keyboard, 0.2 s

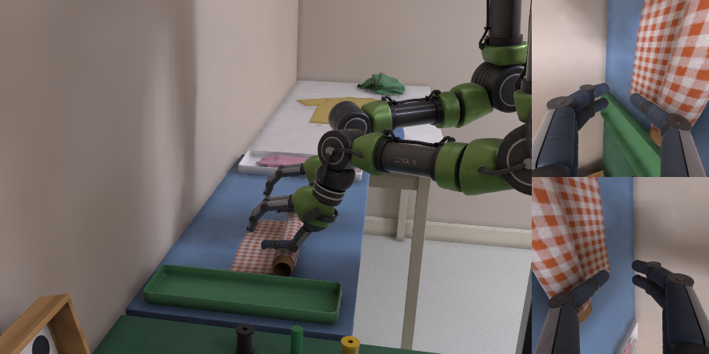R 30 514 1265, -83 54 14, -54 -84 9, 31, tips 0 -24 145, 12 24 147, -12 24 146. L -1 515 1084, -83 55 14, 54 84 -9, 29, tips 0 22 145, 12 -24 146, -12 -24 147. Base. Camera 1365, 0 34 94, 100 -1 0

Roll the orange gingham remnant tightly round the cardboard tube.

R> a29 f1 w5 z4 L> a29 f1 w4 z5 thumb 0 1 0
